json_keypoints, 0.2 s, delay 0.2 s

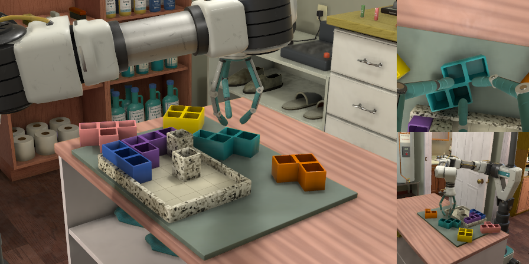R 604 -12 98, 2 1 -100, -33 -94 -1, 34, tips 0 -23 199, 20 12 199, -20 12 200. Camera -177 -1045 605, 51 77 -39, 83 -55 0
{"arm": {"points": [602.4, -12.7, 218.1, 613.3, 13.4, 98.4, 595.6, -37.2, 97.8], "thumb": [0.0, -23.0, 199.3], "index": [20.4, 11.7, 199.5], "middle": [-20.0, 11.8, 199.6]}}

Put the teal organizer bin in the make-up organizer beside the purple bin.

{"arm": {"points": [606.9, -13.0, 213.0, 615.9, 12.4, 93.1, 597.4, -38.0, 93.0], "thumb": [0.0, -22.9, 199.2], "index": [20.4, 11.9, 199.4], "middle": [-20.0, 12.0, 199.5]}}
